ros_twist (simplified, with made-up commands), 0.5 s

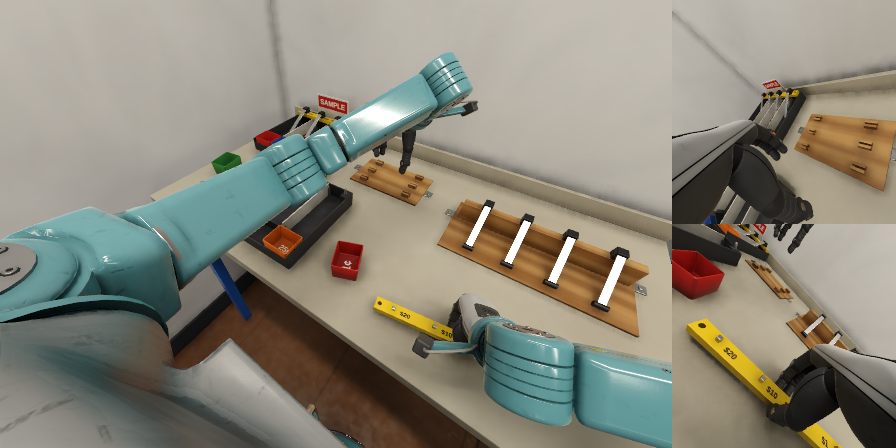R 399 -25 24, 0 0 -100, 99 17 0, 21, tips 15 29 124, 22 64 125, 4 65 126. L 651 251 151, -1 0 -100, -44 -90 0, 71, tips 15 -4 124, 21 -90 125, 4 -90 125. Base. Camera 140 47 486, 56 40 -72, 58 -81 0

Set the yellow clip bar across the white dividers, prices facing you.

right_twist: {linear: {x: 0.137, y: 0.017, z: 0.067}, angular: {x: 0.01, y: 0.00, z: -0.68}}
right_gripper: {position: 0.006}
right_thumb: {thumb_x: 0.000, thumb_y: 0.000, thumb_z: 0.000}
right_index: {index_x: 0.000, index_y: 0.000, index_z: 0.000}
right_middle: {middle_x: 0.000, middle_y: 0.000, middle_z: 0.000}
left_twist: {linear: {x: 0.000, y: 0.000, z: 0.000}, angular: {x: 0.00, y: 0.00, z: 0.00}}
left_gripper: {position: 0.071}
left_thumb: {thumb_x: 0.000, thumb_y: 0.000, thumb_z: 0.000}
left_index: {index_x: 0.000, index_y: 0.000, index_z: 0.000}
left_middle: {middle_x: 0.000, middle_y: 0.000, middle_z: 0.000}
cmd_vel: {linear: {x: 0.000, y: 0.000}, angular: {z: 0.000}}
